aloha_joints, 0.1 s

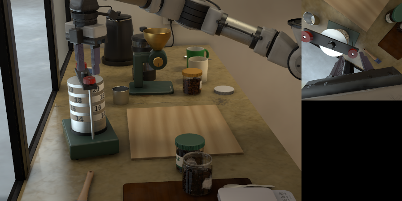R joints 19 109 -82 57 101 -107 -13, 851 126 258, 0 -1 -100, -82 58 -1, 47. Torso joints 668. Base. Camera 593 1332 620, 7 -93 -35, -100 -7 -2
[0.325, 1.901, -1.424, 1.003, 1.771, -1.869, -0.223, 0.42, 0.668, 0.000, 0.000, 0.000]

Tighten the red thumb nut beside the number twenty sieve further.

[0.343, 1.880, -1.441, 1.047, 1.772, -1.836, -0.257, 0.42, 0.668, 0.000, 0.000, 0.000]
